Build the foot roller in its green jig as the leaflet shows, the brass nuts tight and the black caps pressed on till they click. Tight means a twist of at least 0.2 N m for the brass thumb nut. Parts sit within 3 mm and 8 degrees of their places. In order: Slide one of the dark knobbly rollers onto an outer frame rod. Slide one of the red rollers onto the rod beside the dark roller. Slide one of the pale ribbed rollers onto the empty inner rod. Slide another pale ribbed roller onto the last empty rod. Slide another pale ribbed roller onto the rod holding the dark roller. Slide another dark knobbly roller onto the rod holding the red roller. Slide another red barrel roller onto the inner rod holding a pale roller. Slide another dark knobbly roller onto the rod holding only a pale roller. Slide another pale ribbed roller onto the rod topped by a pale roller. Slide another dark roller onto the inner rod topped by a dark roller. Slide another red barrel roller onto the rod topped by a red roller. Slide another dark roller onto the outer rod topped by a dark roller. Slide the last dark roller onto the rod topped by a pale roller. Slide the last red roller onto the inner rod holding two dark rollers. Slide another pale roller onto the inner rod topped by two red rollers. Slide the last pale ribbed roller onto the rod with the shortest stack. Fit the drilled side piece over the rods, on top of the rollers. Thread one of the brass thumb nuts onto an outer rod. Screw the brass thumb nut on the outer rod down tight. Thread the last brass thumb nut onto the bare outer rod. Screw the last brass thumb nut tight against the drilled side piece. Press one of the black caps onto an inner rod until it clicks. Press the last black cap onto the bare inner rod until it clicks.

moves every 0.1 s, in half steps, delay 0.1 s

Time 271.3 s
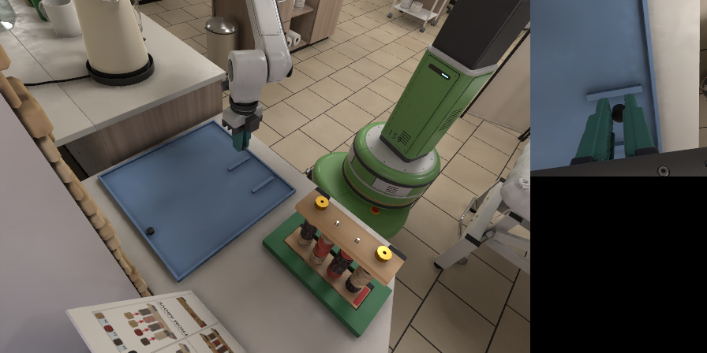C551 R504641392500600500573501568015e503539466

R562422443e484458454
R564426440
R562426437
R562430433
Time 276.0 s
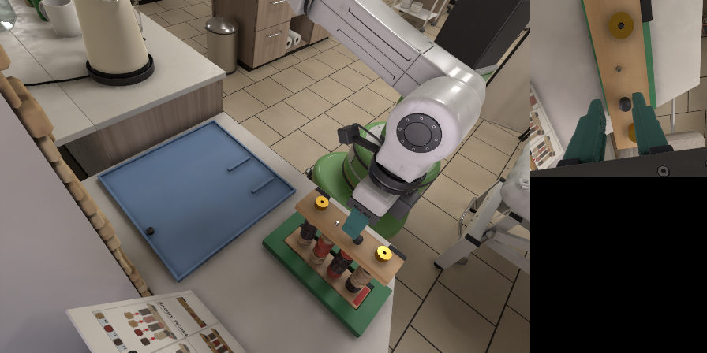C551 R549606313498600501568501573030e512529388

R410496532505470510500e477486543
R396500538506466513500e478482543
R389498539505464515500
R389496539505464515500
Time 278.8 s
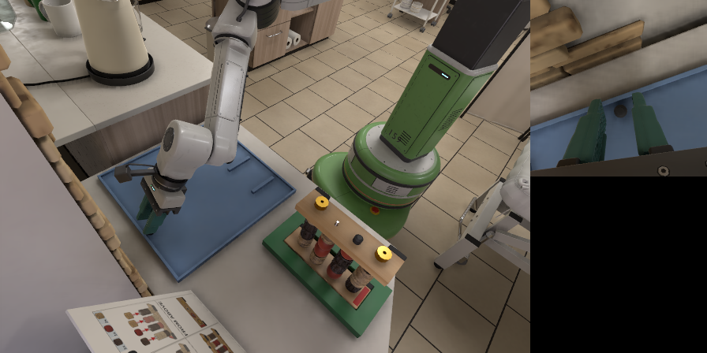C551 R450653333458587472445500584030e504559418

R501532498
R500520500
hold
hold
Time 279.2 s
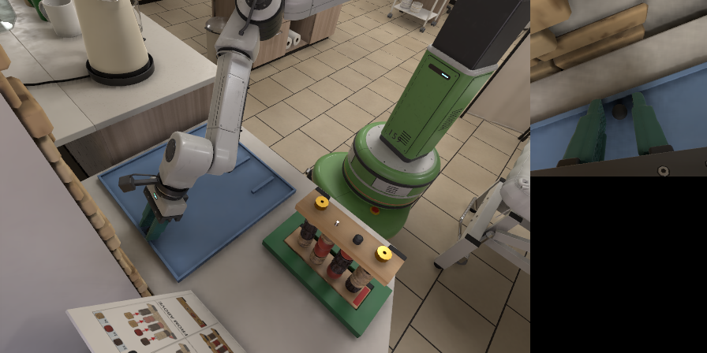C551 R450659333458587472445500584030e506564415

R500498500500500500476
hold
hold
hold
hold
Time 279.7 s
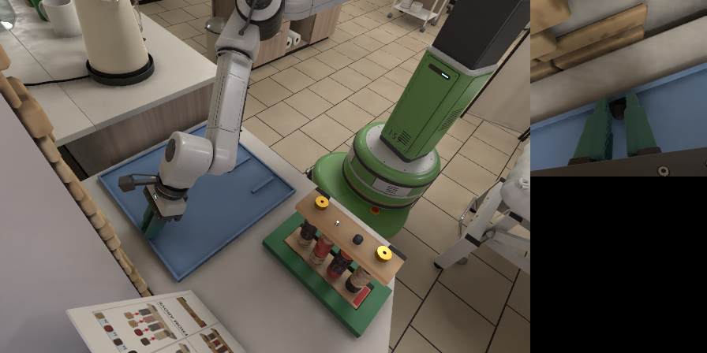C551 R450659333458587472445500584015e506564415

hold
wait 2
R500478500
R503454499
R511438500
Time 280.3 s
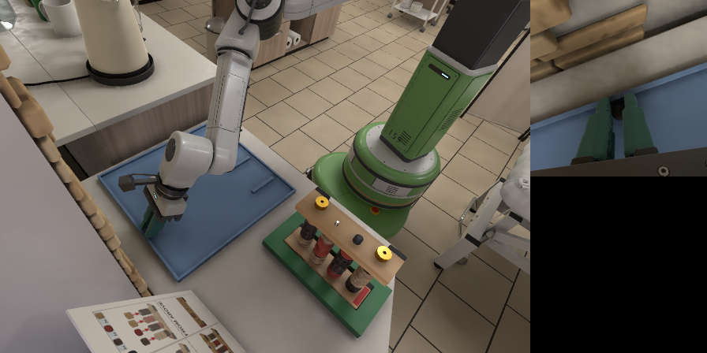C551 R450657332458586472445500584015e505563416

R527436497
R549438492
R572442489e486454514
R585444487e490458511
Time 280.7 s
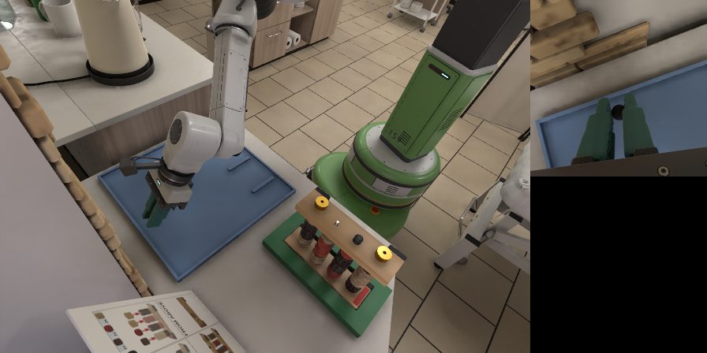C551 R455644332458586472445500584015e502554421

R589444489
R589444487
R590446485
R590444485
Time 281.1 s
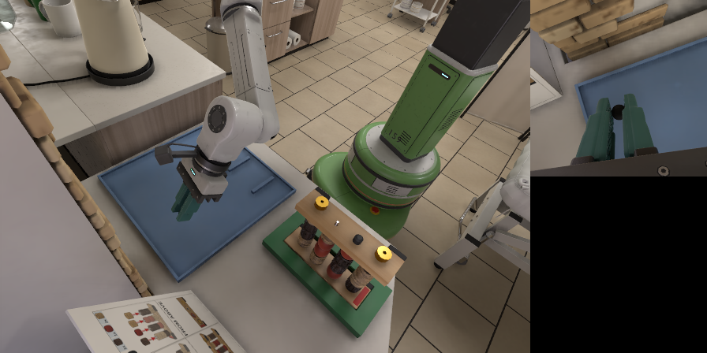C551 R474632329458586472445500584015e500546423

R592444486
R590444485
R592448486e503466467
R594452484
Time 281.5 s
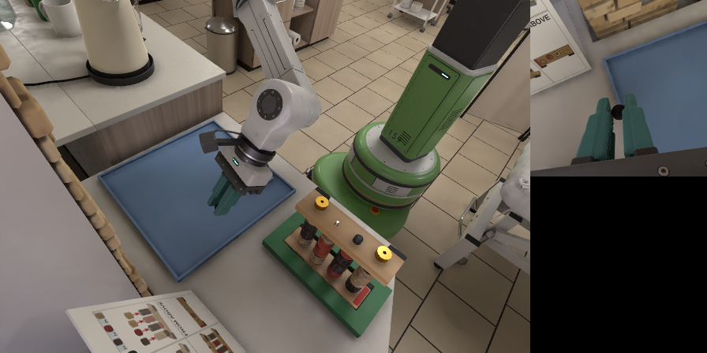C551 R495619326458586472445500584015e500538419

R596456485
R596460485
R601466485
R601474483
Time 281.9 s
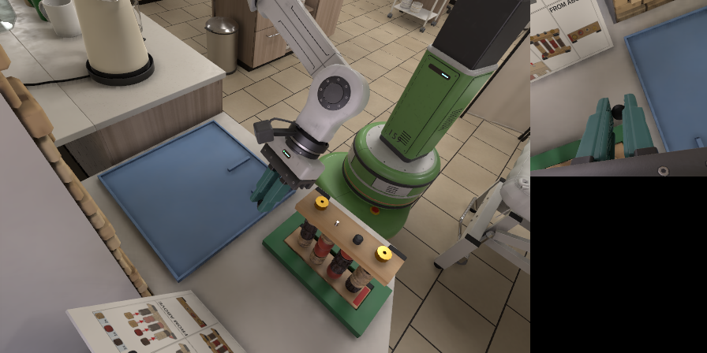C551 R515610323458586472445500584015e502535410

R603480485
R601486485e524494432
R594492486e528500433
R574496488e526504445
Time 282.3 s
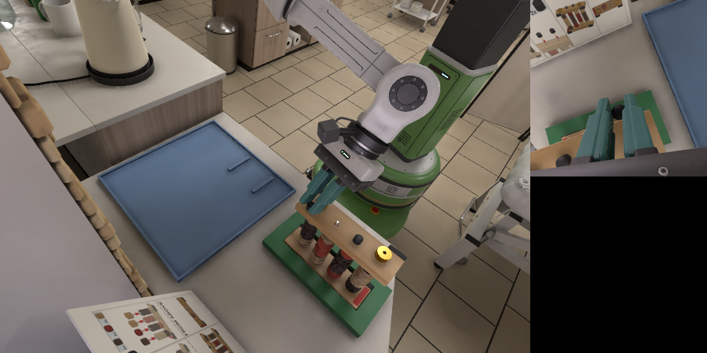C551 R534606320458586472445500584015e506534400

R551500493
R527498497
R511500500
hold
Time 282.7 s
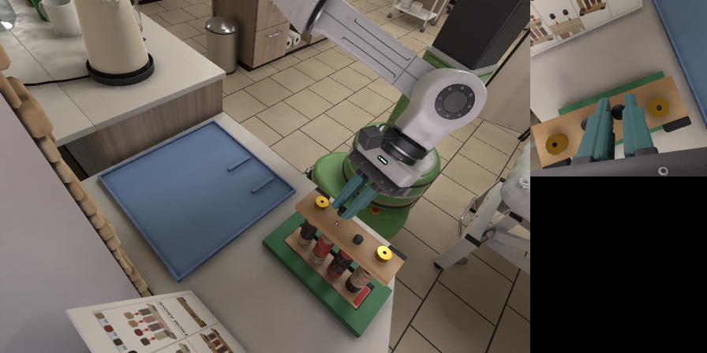C551 R546606318458586472445500584015e510535392

R500500500
hold
hold
R500518500
R500534500
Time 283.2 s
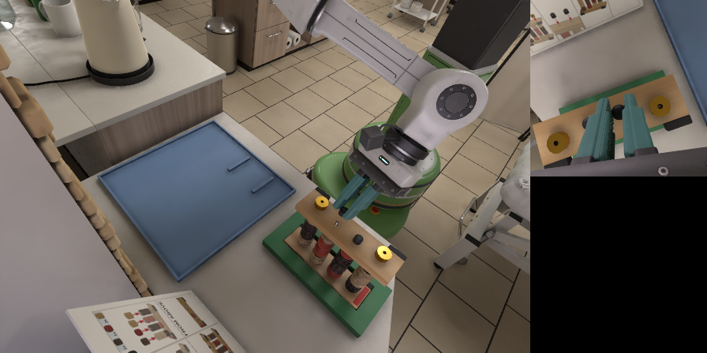C551 R546606318458586472445500584015e510535391

R500536500
R500526500
R502522501
R500520500
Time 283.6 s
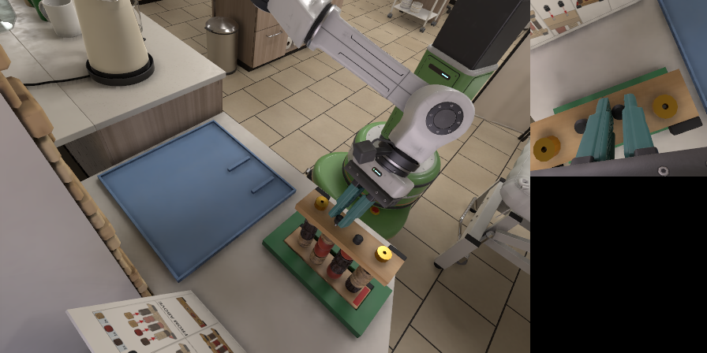C551 R546613318458587472445500584015e511540391

R500520500
R500518500
hold
R500516500
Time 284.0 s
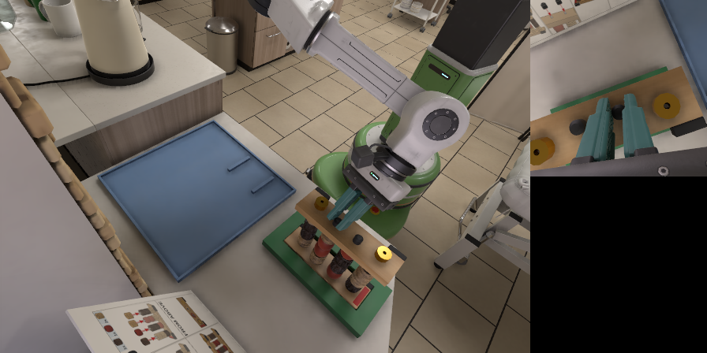C551 R546615318457586472445500584015e511542391

hold
hold
hold
R500508500
R500502500501500496511
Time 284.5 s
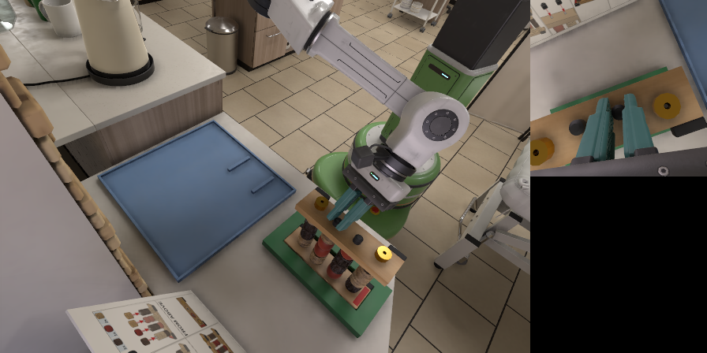C551 R546615318457586472445500584015e511542391

hold
hold
hold
hold
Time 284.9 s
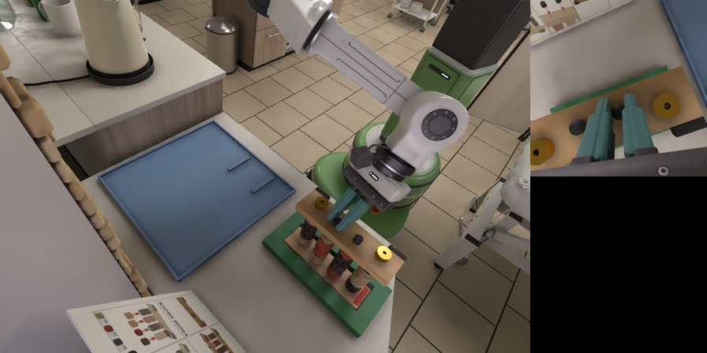C551 R546615318458587472445500584021e511542391

hold
R500494500
R500476500
R499456502500500500540
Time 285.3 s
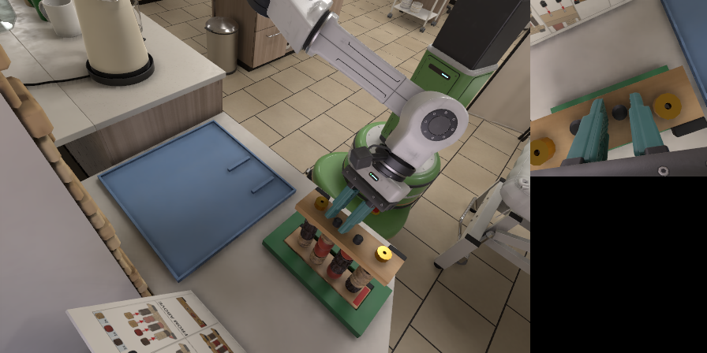C551 R546614318459587472445500584026e511541391

R504442508500500500540
R507436517500500500535e492454510
R513436536
R516440550
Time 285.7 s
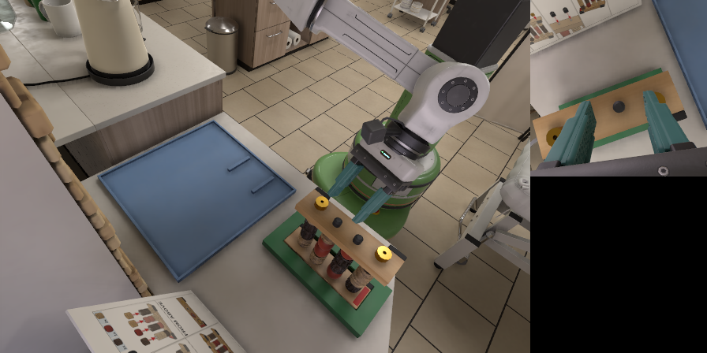C551 R547602320459587472445501584057e510535393

R517454548
R513466536
R506482519
hold
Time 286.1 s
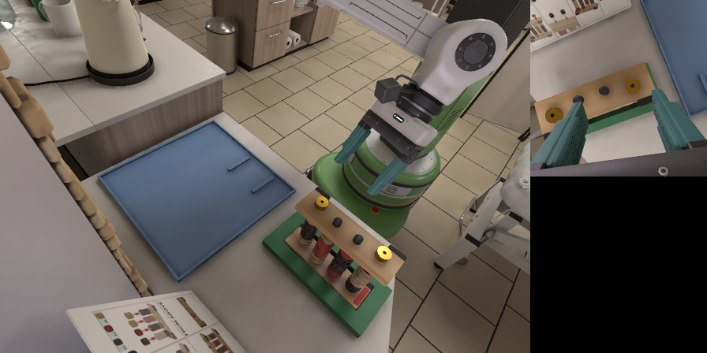C551 R550593329459587472445501584070e508528397

R502500501
hold
hold
hold
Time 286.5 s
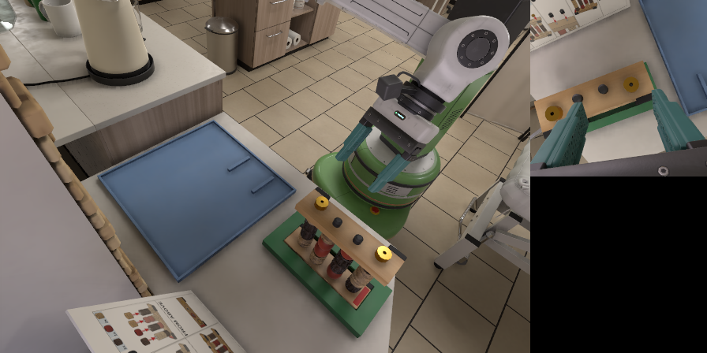C551 R550593330459587472445500584070e508528397

hold
hold
hold
hold
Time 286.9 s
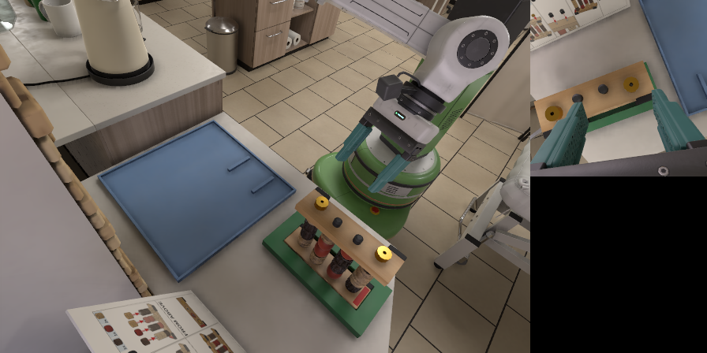C551 R550593330459587472445500584070e508528397

done
